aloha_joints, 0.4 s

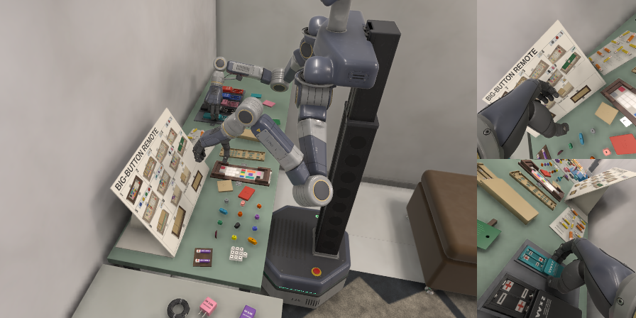R joints 42 44 -53 73 70 -92 -78, 511 -200 27, 2 1 -100, 1 100 1, 32, tips 15 22 124, 24 69 125, 7 70 126, -10 43 56, -22 42 51. L joints 94 51 -61 126 63 -94 5, 389 328 204, 1 0 -100, -99 10 -1, 60, tips 15 -9 124, 21 -84 126, 4 -84 125, -12 -85 122, -28 -87 109. Torso joints 577. Base. Camera 164 1177 915, 13 -76 -63, -98 -19 3
[1.633, 0.883, -1.066, 2.193, 1.093, -1.642, 0.085, 0.63, 0.015, -0.009, 0.124, 0.021, -0.084, 0.126, 0.004, -0.084, 0.125, -0.012, -0.085, 0.122, -0.028, -0.087, 0.109, 0.736, 0.761, -0.917, 1.270, 1.220, -1.598, -1.356, 0.33, 0.015, 0.022, 0.124, 0.024, 0.069, 0.125, 0.007, 0.070, 0.126, -0.010, 0.043, 0.056, -0.022, 0.042, 0.051, 0.577, 0.000, 0.000, 0.000]

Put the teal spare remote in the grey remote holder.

[1.634, 0.882, -1.065, 2.194, 1.095, -1.642, 0.085, 0.63, 0.015, -0.009, 0.124, 0.021, -0.084, 0.126, 0.004, -0.084, 0.125, -0.012, -0.085, 0.122, -0.028, -0.087, 0.109, 0.737, 0.760, -0.917, 1.269, 1.220, -1.598, -1.357, 0.46, 0.016, 0.015, 0.124, 0.024, 0.077, 0.125, 0.007, 0.078, 0.126, -0.010, 0.042, 0.058, -0.021, 0.041, 0.052, 0.577, 0.000, 0.000, 0.000]
